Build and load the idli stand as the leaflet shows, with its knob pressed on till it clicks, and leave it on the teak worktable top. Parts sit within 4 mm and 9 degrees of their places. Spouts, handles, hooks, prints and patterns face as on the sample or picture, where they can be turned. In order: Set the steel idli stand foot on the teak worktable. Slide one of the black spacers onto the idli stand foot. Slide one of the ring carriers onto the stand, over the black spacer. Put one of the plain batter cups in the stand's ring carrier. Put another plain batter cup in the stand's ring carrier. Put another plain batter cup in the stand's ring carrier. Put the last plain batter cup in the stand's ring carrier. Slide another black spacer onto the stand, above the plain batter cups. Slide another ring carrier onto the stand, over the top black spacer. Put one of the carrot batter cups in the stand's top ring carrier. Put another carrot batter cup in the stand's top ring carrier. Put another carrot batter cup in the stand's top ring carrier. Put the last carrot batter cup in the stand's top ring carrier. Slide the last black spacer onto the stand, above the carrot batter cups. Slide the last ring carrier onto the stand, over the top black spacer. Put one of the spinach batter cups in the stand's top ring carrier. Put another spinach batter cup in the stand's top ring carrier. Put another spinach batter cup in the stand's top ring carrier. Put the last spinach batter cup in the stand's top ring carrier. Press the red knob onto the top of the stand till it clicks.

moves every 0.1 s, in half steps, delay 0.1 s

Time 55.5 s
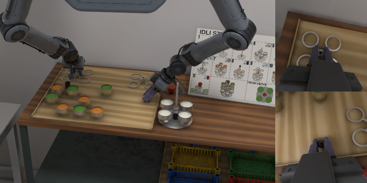C530 R516760680440580509515500599022e595659626 L437759736509579560599500485019e394662641

R500490500500500500494 L501482499500502500500
R500482500 L506462494500506500493
R500474500 L524448476500516500504
R503464497 L543442455500526500500
R510456490 L559448437499532499500
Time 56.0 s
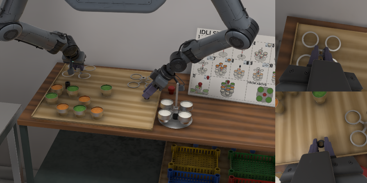C530 R516755680440580509515500599022e597658626 L440751732514580559597500476019e388660639

R514452483 L567454431499536499500
R520450478 L570460429500538500500
R526452475 L567466429500536500500e473484493
R529454472 L566470430500536500500
R527454471 L563470436500536500500
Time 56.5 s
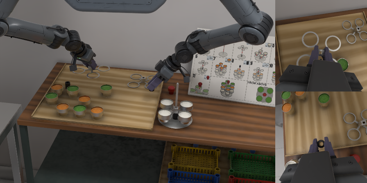C530 R521742674441580509516500599022e607651620 L458739713533580550584500445019e378655634

R527454471 L562470437500536500500
R527454471 L560472438500538500500
R527454471e541450488 L559474437499538499500
R527454471 L559472437499536499500
R529456469 L560472436500536500500
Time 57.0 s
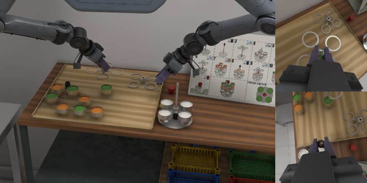C530 R528729665440580509515500599022e619640615 L475731695548580536560500420019e376653634

R530458468 L562472434500536500500
R531460466 L564470431500536500500
R533462465 L566470430500536500500
R534468464 L569468427499536499500
R533474465 L570468426499536499500e532514527
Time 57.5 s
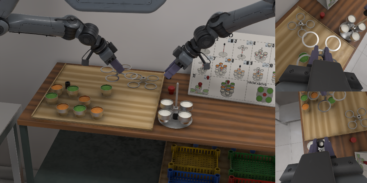C530 R537718656440580509515500599022e628623611 L492723676557580518529500404019e379655637

R530486468 L570468426500536500500
R527498473 L569470424500536500500
R520504478 L567476426500534500500
R514506483 L562484431500532500500
R507504493 L547496448500526500500
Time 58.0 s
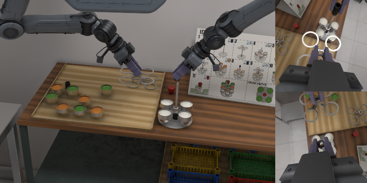C530 R544715648440580509515500599022e633611610 L511716655560580498496501400019e391660643

R501502499 L530504465499518501500
L514504483
L504500496499502499500
hold
L499500501
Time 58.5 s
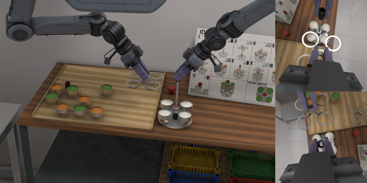C530 R545716648440580509515500599022e633610610 L516716648559580490484500401019e399663645

hold
R500506500
R499512501
R500514500
R500518500
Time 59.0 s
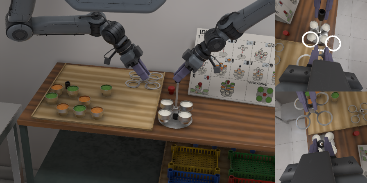C530 R544718648440580509515500599022e633611610 L516716648560580491485500401019e398663645

R500530500
R500546500
R500560500
R500568500
R500572500
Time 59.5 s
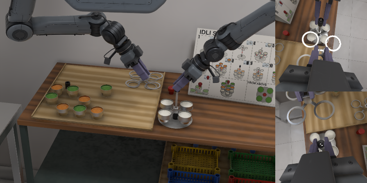C530 R544730648440579509515500599022e629620608 L516716648560580491485500401019e398663645

R500570500
R500562500
R500550500
R500532500
R500516500
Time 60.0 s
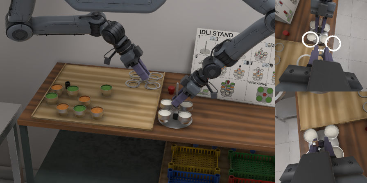C530 R544746648440580509515500599022e622634606 L516716648560580491485500401019e398663645

hold
L500500500
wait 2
R500500500500500500540
R500500500500500500540
R500500500500500500540
R500500500500500500540
R500500500500500500540
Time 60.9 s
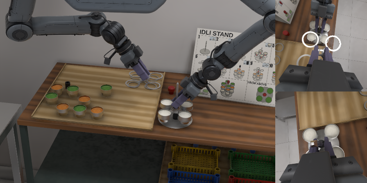C530 R544747648440580509515500599026e621635606 L516716648560580491485500401019e398663645

R500500500500500500530
hold
hold
R503498500 L503500500
R510488499 L514500500
